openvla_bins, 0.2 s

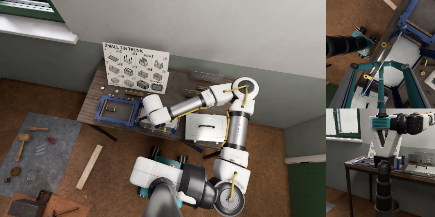R -45 100 963, 0 40 92, 20 -90 39, 0, tips 0 -5 199, 5 4 199, -4 4 199. Base. Camera 1050, 0 -36 -93

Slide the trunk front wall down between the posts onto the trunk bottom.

128 129 132 128 128 128 25 128 128 128 128 128 128 128 128 128 128 128 128
